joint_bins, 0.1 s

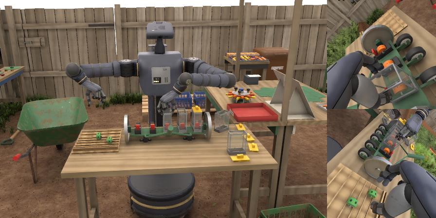R joints 85 82 -70 95 126 -93 -70, 422 -398 225, 0 0 -100, 3 100 0, 42, tips 15 18 124, 24 75 125, 6 75 125, -10 40 66, -21 39 60. L joints 82 32 -78 102 100 -66 -24, 466 -1 161, 0 1 -100, 3 100 1, 38, tips 14 -19 124, 24 -72 125, 6 -72 125, -10 -43 56, -22 -41 51. Torso joints 650. Base. Camera 2091 -179 750, -94 9 -33, 10 99 -1

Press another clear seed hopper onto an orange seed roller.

128 127 128 127 128 128 128 110 128 128 128 128 128 128 128 128 128 128 128 128 128 128 128 126 128 127 128 127 129 127 61 128 128 128 128 128 128 128 128 128 128 128 128 128 128 128 128 128 128 128
